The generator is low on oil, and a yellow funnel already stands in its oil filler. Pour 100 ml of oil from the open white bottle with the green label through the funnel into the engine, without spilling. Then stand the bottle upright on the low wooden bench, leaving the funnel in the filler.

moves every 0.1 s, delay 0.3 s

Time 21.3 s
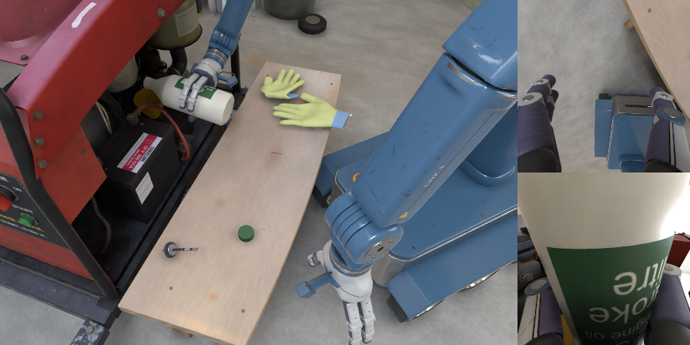C551 R458669437463534413497407465041t500470643i512528644m488528644e520578475 L534660311500600500458500591126t500575645i512426647m488426647e571528329

hold
hold
hold
hold
hold
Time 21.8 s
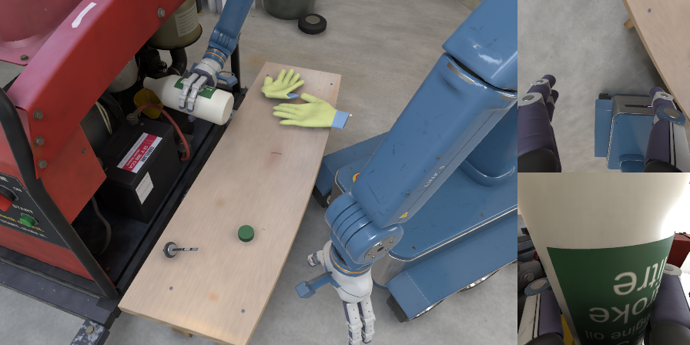C551 R458669438463534414497407464041t500470643i512528644m488528644e520578475 L534660311500600500458500591126t500575645i512426647m488426647e571528329

hold
hold
hold
R503495500500500499500
hold
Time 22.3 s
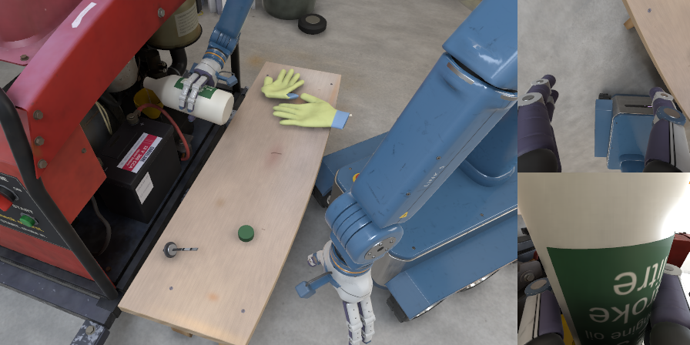C551 R458669438463534414497407464041t500470643i512528644m488528644e520578475 L534660311500600500458500591126t500575645i512426647m488426647e571528329

hold
hold
hold
hold
hold
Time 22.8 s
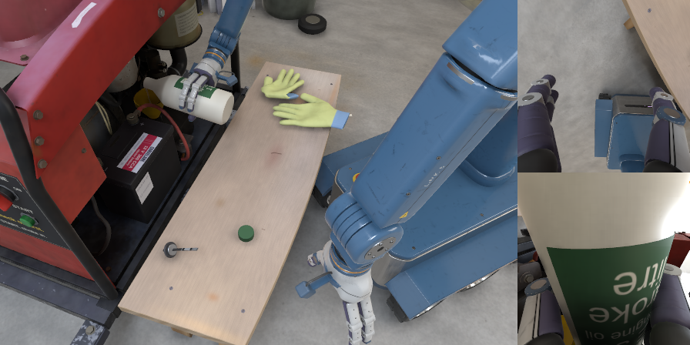C551 R458668437464534413496406465041t500470643i512528644m488528644e520578475 L534660311500600500458500591126t500575645i512426647m488426647e571528329

hold
R503496501501500499500
hold
hold
hold
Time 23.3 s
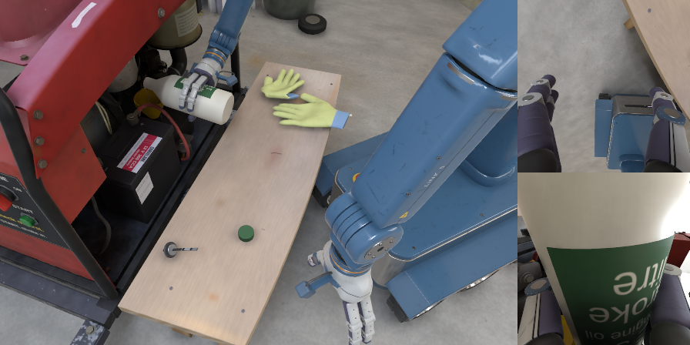C551 R458669437464534413496406465041t500470643i512528644m488528644e520578475 L534660311500600500458500591126t500575645i512426647m488426647e571528329

hold
hold
hold
hold
hold
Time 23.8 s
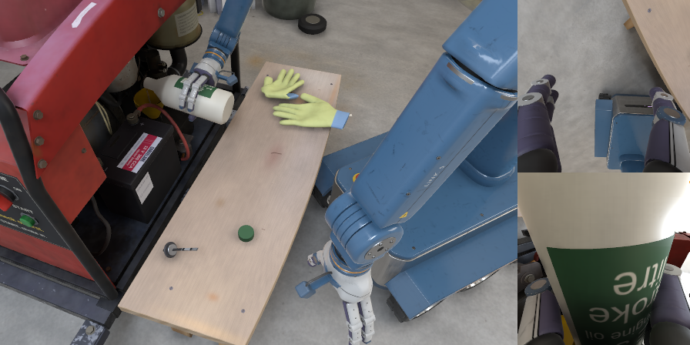C551 R458668437464534413495406465041t500470643i512528644m488528644e520577475 L534660311500600500458500591126t500575645i512426647m488426647e571528329

hold
hold
R502495501500500499500
hold
hold
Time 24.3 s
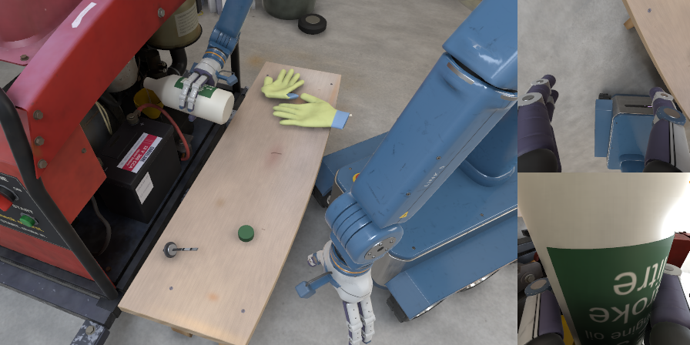C551 R458668438464534413495406465041t500470643i512528644m488528644e520577475 L534660311500600500458500591126t500575645i512426647m488426647e571528329

hold
hold
hold
hold
hold
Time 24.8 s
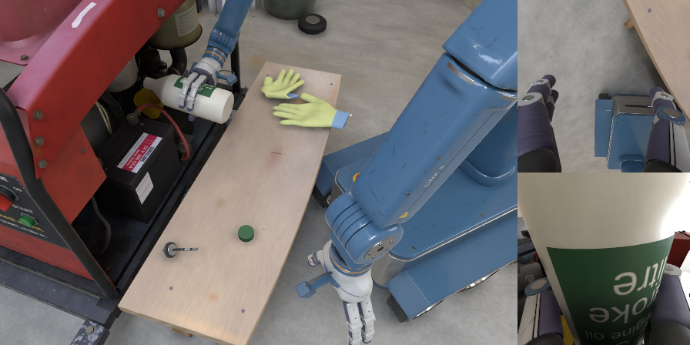C551 R458668438464534413494406466041t500470643i512528644m488528644e520577475 L534660311500600500458500591126t500575645i512426647m488426647e571528329

hold
hold
hold
hold
hold
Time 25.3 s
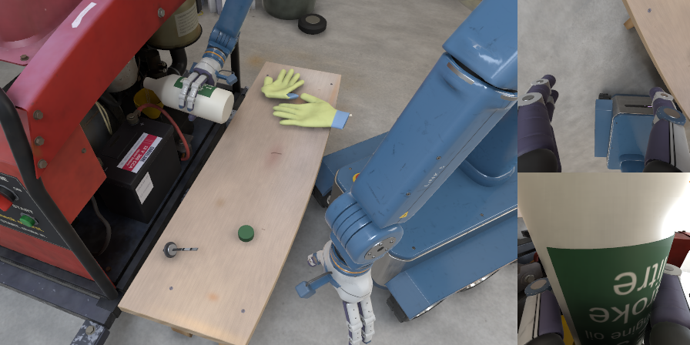C551 R458668438464534413494406466041t500470643i512528644m488528644e520577475 L534660311500600500458500591126t500575645i512426647m488426647e571528329

hold
hold
hold
hold
R503497500501500501500
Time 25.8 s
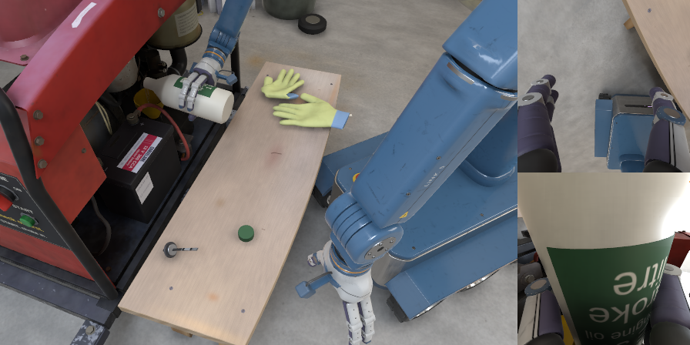C551 R458668438464534413494406466041t500470643i512528644m488528644e520577475 L534660311500600500458500591126t500575645i512426647m488426647e571528329

R503499500502500503500
R503500500502500504500
R502501501503500505500
R501502501504500507500
R501503501504500509500
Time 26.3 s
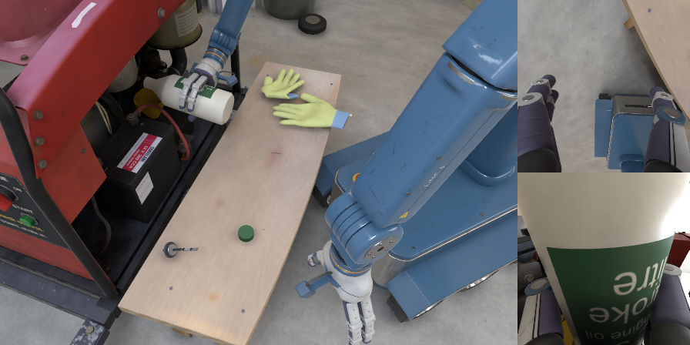C551 R458669438463534414498407464041t500470643i512528644m488528644e520578475 L534660311500600500458500591126t500575645i512426647m488426647e571528329

R501503501504500510500
R500503501505500511500
R499502502506500513500
R499500504507500514500
R499498505507500515500
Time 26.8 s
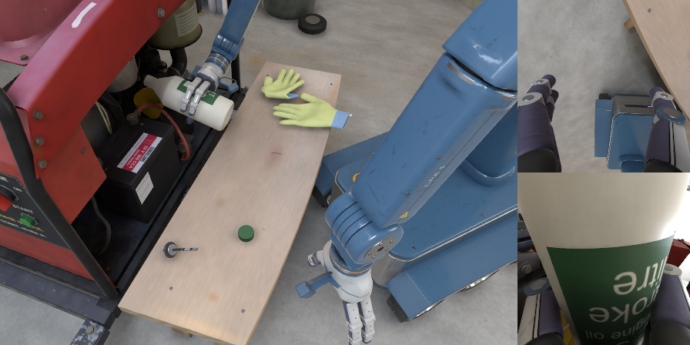C551 R457672438457533416513410459041t500470643i512528644m488528644e522582473 L534660311500600500458500591126t500575645i512426647m488426647e571528329

R500495505507500516500
R501492504507500516500
R503489503507500516500
R506488501506500515500
R513488496506500515500
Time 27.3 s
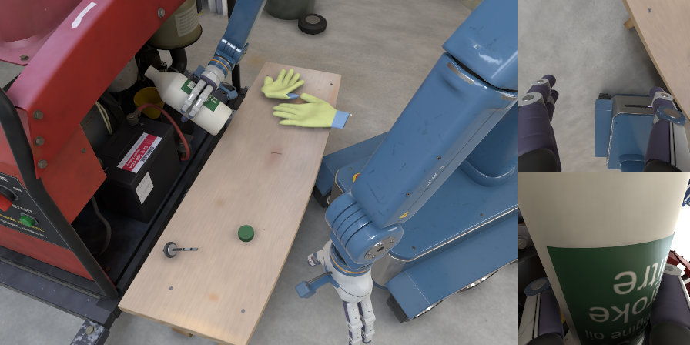C551 R456673440450529419534420450041t500470643i512528644m488528644e522584473 L534660311500600500458500591126t500575645i512426647m488426647e571528329

R520489491507499516500
R523489487507498516500
R524491486506498516500
R524493485506497515500
R523494484506496515500
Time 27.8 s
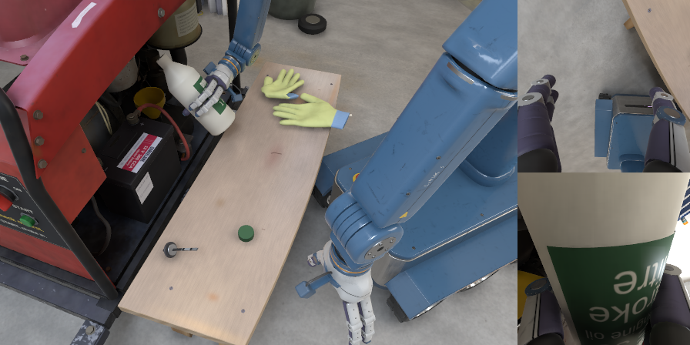C551 R462668437442521421557442442041t500470643i512528644m488528644e520577472 L534660311500600500458500591126t500575645i512426647m488426647e571528329

R522494484506495516500
R523495484505495516500
R523497484505495516500
R522498484505495516500
R522500484504494515500
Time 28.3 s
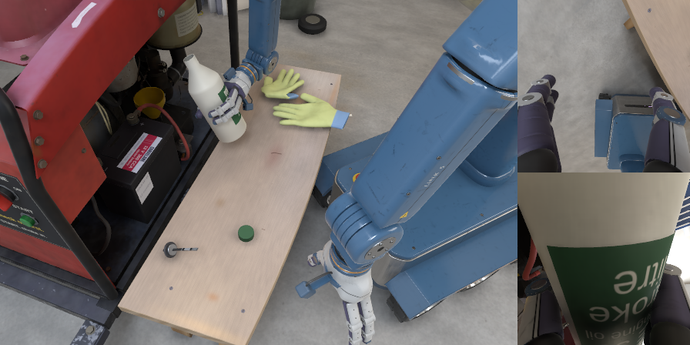C551 R473666429442512419574467442041t500470643i512528644m488528644e520578467 L534660311500600500458500591126t500575645i512426647m488426647e571528329

R520501485504494514500
R520505486503495512500
R518508487503496511500
R515514490502497508500
R510516493501498504500
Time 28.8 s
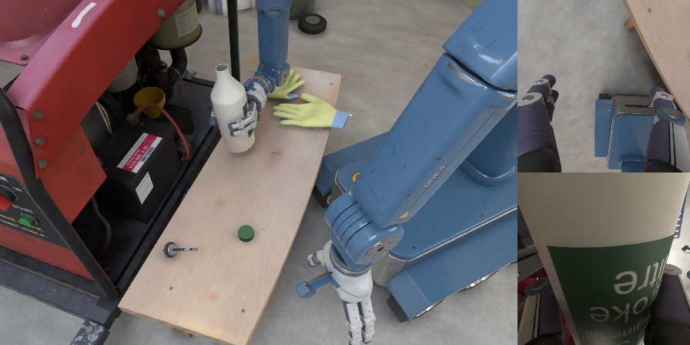C551 R483667421447503415585492447041t500470643i512528644m488528644e522585461 L534660311500600500458500591126t500575645i512426647m488426647e571528329

R507516496501499501500
R504512498
R503507499
R502503500
R501500500
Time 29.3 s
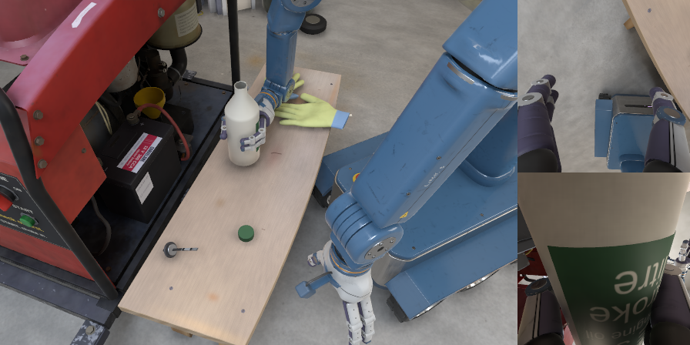C551 R488675417450500413587500450041t500470643i512528644m488528644e528594459 L534660311500600500458500591126t500575645i512426647m488426647e571528329

hold
hold
hold
R501499501500500501500
Rt500514500i500493502m500493502
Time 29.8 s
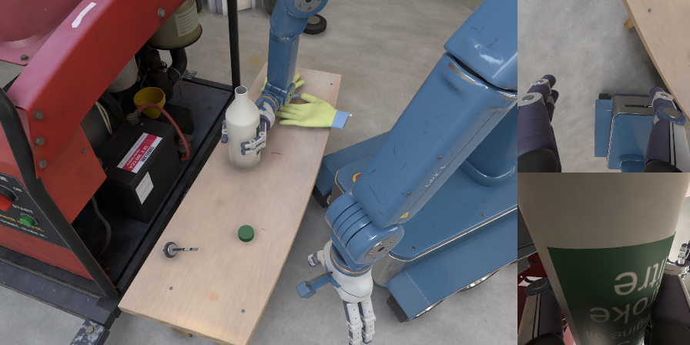C551 R488677417450500413587500450041t500470643i512528644m488528644e530597458 L534660311500600500458500591126t500575645i512426647m488426647e571528329

Rt500484508i500521507m500521507
Rt500463504i500542503m500541503
Rt500458498i500538499m500538499
R502498500500500500500t500470495i500528495m500529495
Ri500511496m500512496
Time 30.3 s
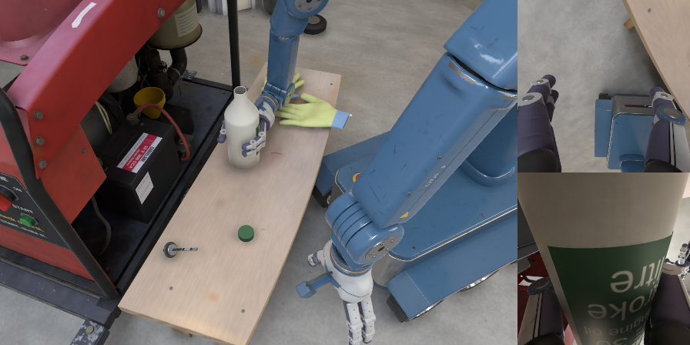C551 R488677417450500413587500450078t500453650i512548651m488548651e530597458 L534660311500600500458500591126t500575645i512426647m488426647e571528329

Rt500496498i500504499m500503499
hold
Rt500501500
hold
hold
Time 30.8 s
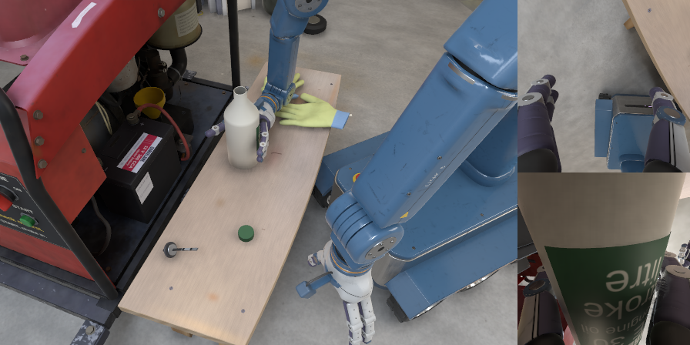C551 R488677417450500414586500450126t500424645i512575647m488574647e530597458 L534660311500600500458500591126t500575645i512426647m488426647e571528329

hold
R502498502
R504498505
R507498510501500500500
R510497516502500499500
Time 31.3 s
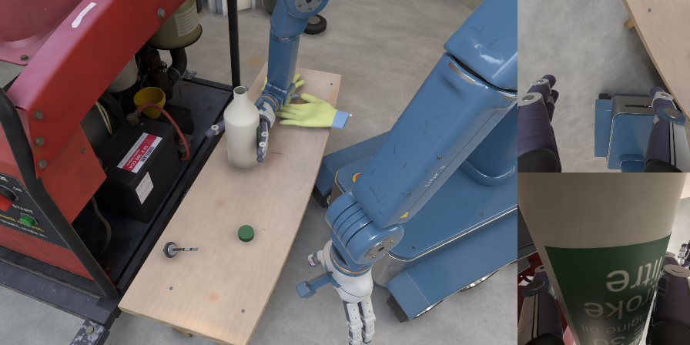C551 R488677417450500414586500450126t500425646i512574647m488574647e530597458 L534660311500600500458500591126t500575645i512426647m488426647e571528329

R513496522503500498500
R516494526505500497500
R518491531507500496500
R521487535510499495500
R522483537511499494500
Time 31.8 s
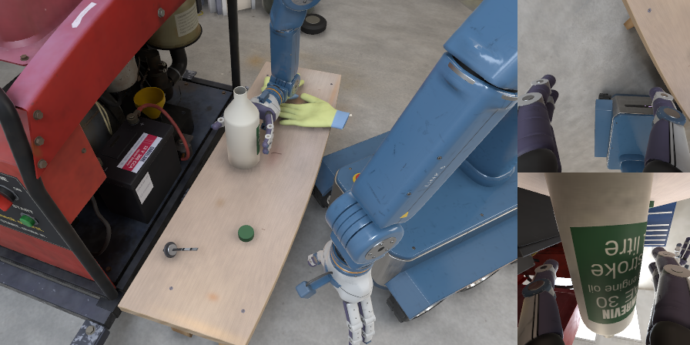C551 R493676426449505414586500449126t500425646i512574647m488574647e527593463 L534660311500600500458500591126t500575645i512426647m488426647e571528329

R521481536510499494500
R519480533508499495500
R517481527505499497500
R513485520
R508490513501499499500
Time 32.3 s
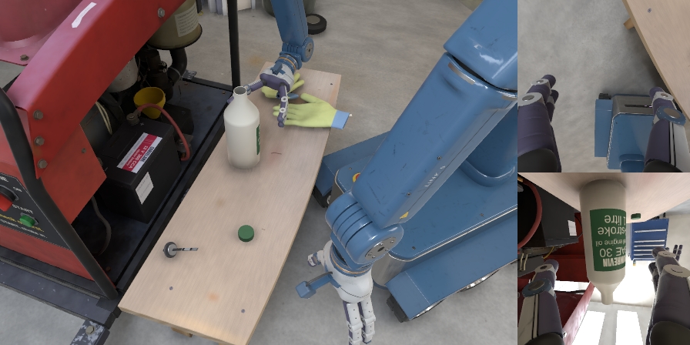C551 R503669444451525416586500449126t500425646i512574647m488574647e521575482 L534660311500600500458500591126t500575645i512426647m488426647e571528329

R504494506
hold
hold
hold
hold
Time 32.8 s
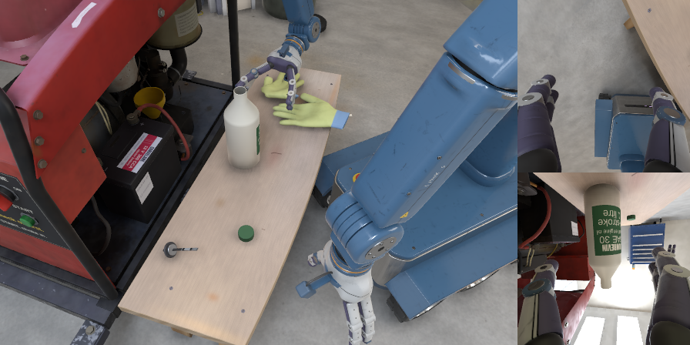C551 R507664449452528417587500450126t500425646i512574647m488574647e522569491 L534660311500600500458500591126t500575645i512426647m488426647e571528329

hold
R501500502
hold
hold
hold
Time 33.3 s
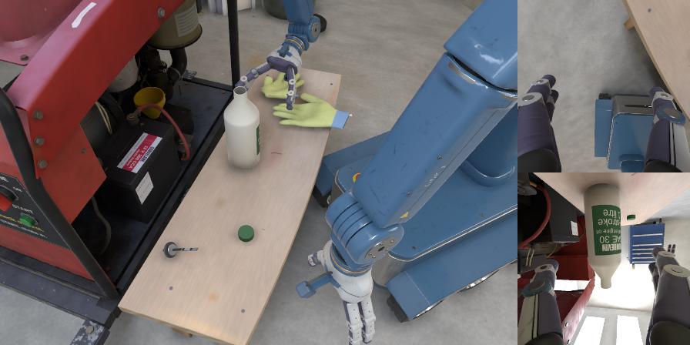C551 R507665449452528417587500450126t500425646i512574647m488574647e522569491 L534660311500600500458500591126t500575645i512426647m488426647e571528329

hold
hold
hold
hold
hold
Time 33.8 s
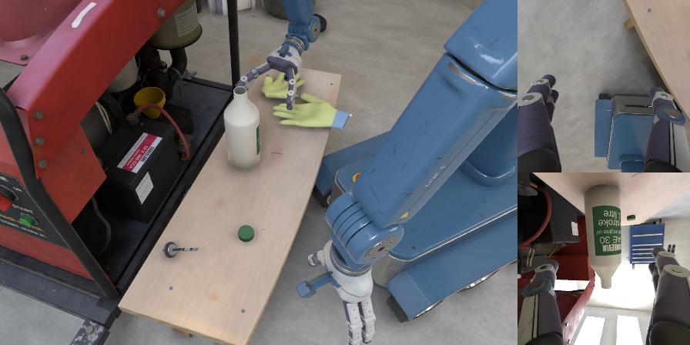C551 R507665450452528417587500450126t500425646i512574647m488574647e522569491 L534660311500600500458500591126t500575645i512426647m488426647e571528329

hold
hold
hold
hold
hold
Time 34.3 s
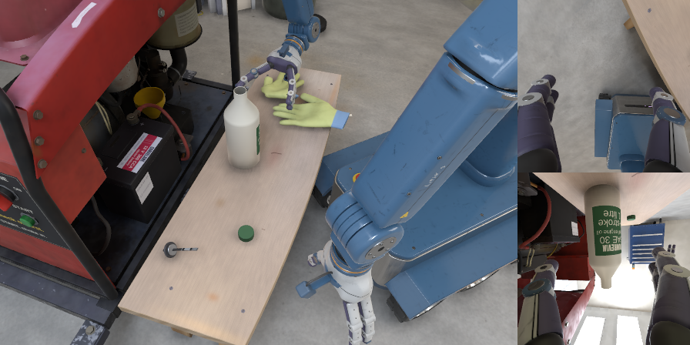C551 R507665450452528417587500450126t500425646i512574647m488574647e522569491 L534660311500600500458500591126t500575645i512426647m488426647e571528329

hold
hold
hold
hold
hold
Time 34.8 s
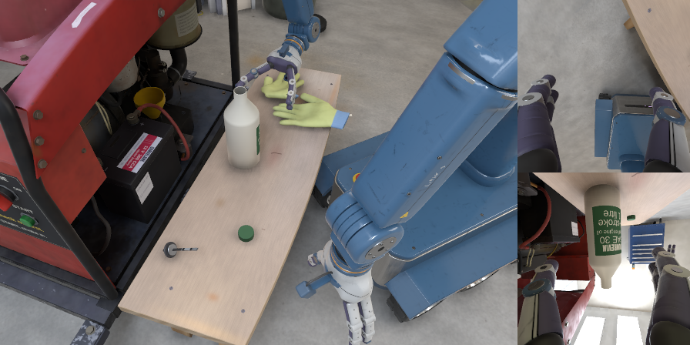C551 R507665450452528417587500450126t500425646i512574647m488574647e522569491 L534660311500600500458500591126t500575645i512426647m488426647e571528329

done
